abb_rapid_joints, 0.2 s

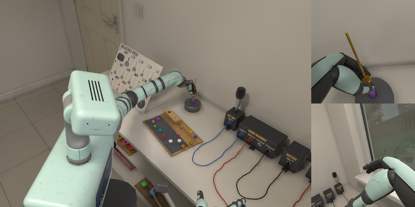R joints -1 130 36 137 -144 32 -29, 434 -111 438, 36 82 -44, 93 -30 21, 81, tips 13 -10 103, 18 89 104, 3 90 105. L joints 4 66 30 64 68 -64 70, 412 777 106, 45 -12 -88, -25 -97 1, 14, tips 14 -25 105, 20 -51 106, 5 -52 105. Torso joints 223. Base. Camera 318 -456 981, -8 78 -62, 99 10 0
T_ROB_R: MoveAbsJ [-0.6,130.0,36.1,137.0,-143.9,31.7,-28.7], vmax, fine, tool0;
T_ROB_R: g_MoveTo 80.6;
T_ROB_R: Set_thumb [12.6,-10.3,103.3];
T_ROB_R: Set_index [17.8,89.0,104.3];
T_ROB_R: Set_middle [3.4,89.6,105.3];
T_ROB_L: MoveAbsJ [3.9,66.4,29.8,63.8,67.8,-64.4,69.5], vmax, fine, tool0;
T_ROB_L: g_MoveTo 13.5;
T_ROB_L: Set_thumb [14.5,-25.2,105.1];
T_ROB_L: Set_index [20.2,-50.6,105.5];
T_ROB_L: Set_middle [4.6,-51.9,104.9];
Set_torso [223.4];
Set_base [0.0,0.0,0.0];

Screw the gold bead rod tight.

T_ROB_R: MoveAbsJ [-0.5,129.9,36.0,137.0,-143.8,31.7,-28.8], vmax, fine, tool0;
T_ROB_L: MoveAbsJ [4.9,65.6,27.0,69.2,55.8,-72.6,94.8], vmax, fine, tool0;
T_ROB_L: g_MoveTo 17.0;
T_ROB_L: Set_thumb [14.5,-23.4,105.1];
T_ROB_L: Set_index [20.4,-51.8,105.4];
T_ROB_L: Set_middle [4.7,-54.6,104.9];
Set_base [-0.1,0.1,0.0];
